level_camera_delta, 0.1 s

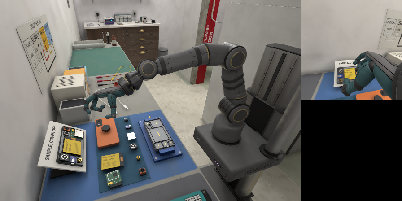R -160 322 404, -25 70 -67, -97 -15 20, 31, tips 13 9 91, 13 70 92, 5 37 63. Base. Camera 503, 1 54 84, 100 -1 0

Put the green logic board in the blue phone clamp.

R511560459535474494500t500500500m500500500 B500500500
